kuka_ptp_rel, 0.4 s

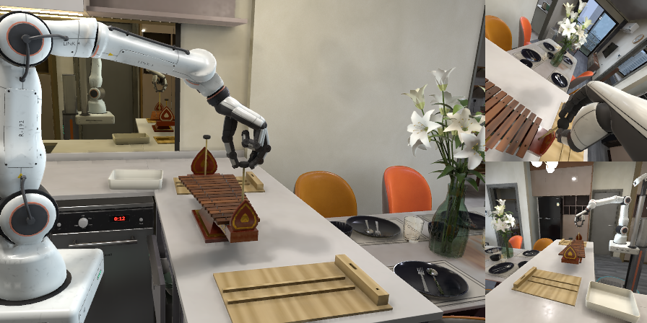R joints -30 -3 105 -35 52 21, 570 246 312, 2 -1 -100, 99 11 2, 24, tips 22 42 177, 34 87 179, 9 87 178, -14 59 85, -31 57 77. Torso joints 585. Base. Camera 406 -870 589, 14 96 -24, 99 -13 5

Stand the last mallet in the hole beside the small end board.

PTP_REL {A1 1.31, A2 -0.55, A3 3.63, A4 1.13, A5 -5.44, A6 2.14}
GRIP(9.3)
